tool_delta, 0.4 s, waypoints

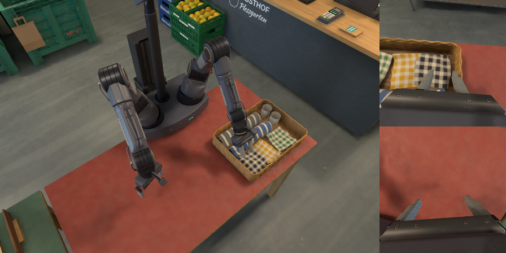R -178 1023 445, 0 100 0, -56 0 -83, 110. L 281 1105 646, 32 84 -44, -81 0 -59, 46. Base. Camera 1216, -1 80 59, 100 1 0

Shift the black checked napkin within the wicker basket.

R500499500 L511443510459468493490
